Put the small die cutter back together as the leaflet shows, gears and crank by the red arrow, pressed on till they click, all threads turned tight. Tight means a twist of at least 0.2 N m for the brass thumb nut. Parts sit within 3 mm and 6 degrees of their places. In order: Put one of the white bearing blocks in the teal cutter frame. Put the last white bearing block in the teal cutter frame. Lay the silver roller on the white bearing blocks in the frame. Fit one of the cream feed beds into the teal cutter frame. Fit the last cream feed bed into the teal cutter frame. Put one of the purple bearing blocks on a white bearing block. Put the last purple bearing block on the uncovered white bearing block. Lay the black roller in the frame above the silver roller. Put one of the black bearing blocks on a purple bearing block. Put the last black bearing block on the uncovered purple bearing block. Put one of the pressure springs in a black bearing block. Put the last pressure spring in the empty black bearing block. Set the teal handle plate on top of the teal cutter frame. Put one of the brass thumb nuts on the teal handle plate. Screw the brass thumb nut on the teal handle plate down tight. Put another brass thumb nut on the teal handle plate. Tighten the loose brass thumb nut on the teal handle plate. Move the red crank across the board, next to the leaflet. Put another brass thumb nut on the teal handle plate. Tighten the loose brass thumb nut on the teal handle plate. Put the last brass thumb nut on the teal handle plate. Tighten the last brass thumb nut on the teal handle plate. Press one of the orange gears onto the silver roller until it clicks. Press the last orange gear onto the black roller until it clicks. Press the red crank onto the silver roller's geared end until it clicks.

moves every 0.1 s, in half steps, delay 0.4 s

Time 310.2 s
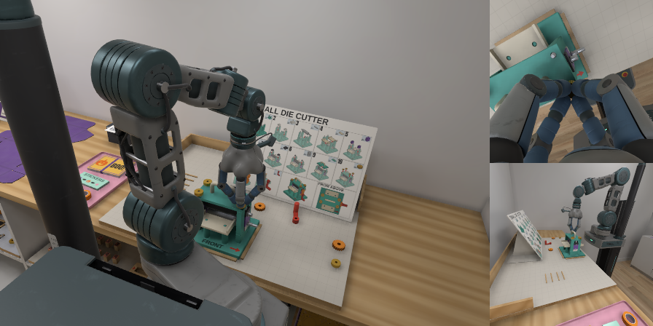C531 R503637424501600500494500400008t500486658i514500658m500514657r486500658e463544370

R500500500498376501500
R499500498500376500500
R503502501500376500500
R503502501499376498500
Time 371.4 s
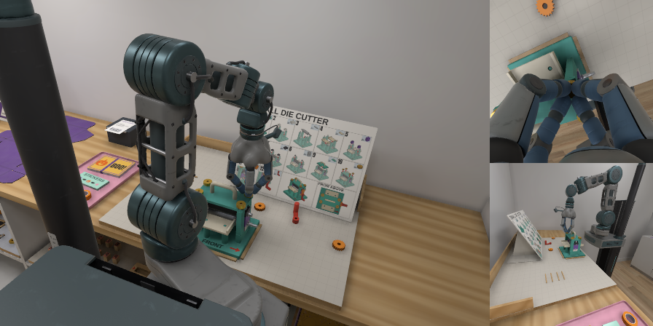C531 R508637436500600500499500400009t500486658i514500658m500514657r486500657e471543380

R499500498500376500500i499500499
R502500499500376500500
R503500501500376500500
R500502500499376498500
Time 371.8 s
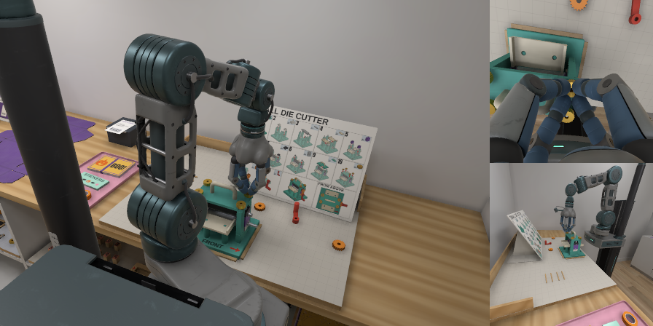C531 R508636436500600500561500421009t500486658i514500658m500514657r487500657e471543380

R500502500499376498500
R500500500498376501500
R500500500498376501500
R500500500498376501500
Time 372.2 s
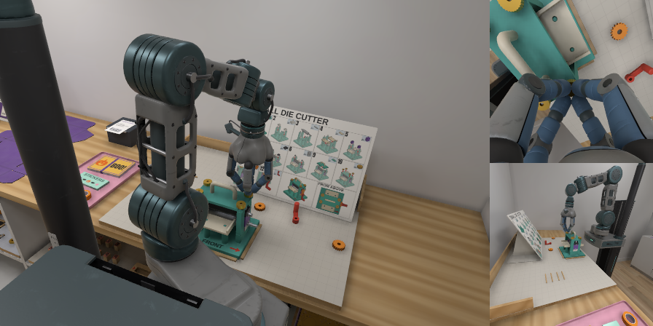C531 R508636436500600500600500498008t500486657i514500657m500513657r487500657e471543380

R500500500500376500500e497500502
R500500500500376500500
R499500498500376500500
R500500500500376500500
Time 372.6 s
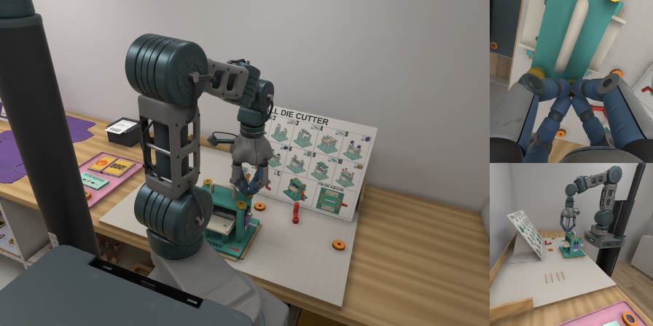C531 R508636436500600500564500577008t500486657i514500657m500513657r487500657e472543380

R501500502500376500500
R500500500499376498500
R500500500499378498500
R500500500498378501500
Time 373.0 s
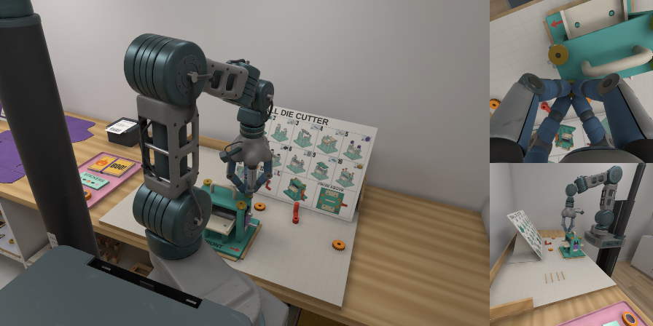C531 R508636436500600500480500598008t500486657i514500657m500513657r487500657e472543380

R500500500498376501500
R502500499500376500500e500500500
R500500500500376500500
R499502498500384500500
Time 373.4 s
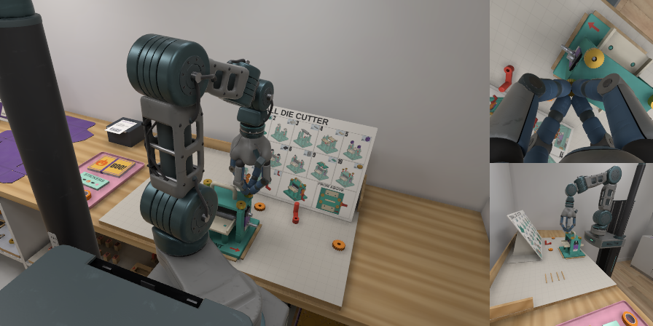C531 R508636436500600500411500546008t500486657i514500657m500513657r487500657e473543379

R501510502500426500500
R502518499500480500500
R499514498500544500500
R500512500500596500500m500501500r499500500
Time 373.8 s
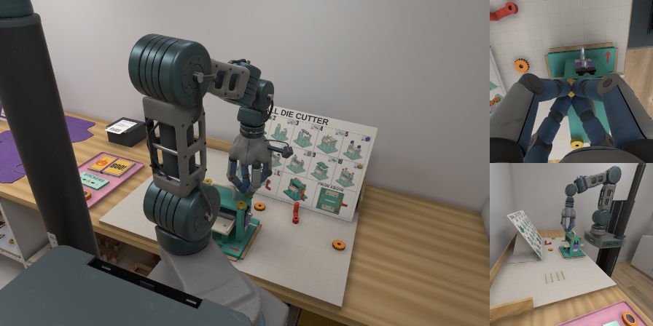C531 R508636436500600500408500460008t500486657i514500657m500513657r487500657e474543379

R500510500500620500500
R500510500500626500500m500501501
R500510500500628500500t500500501
R500510500500628500500r499500501
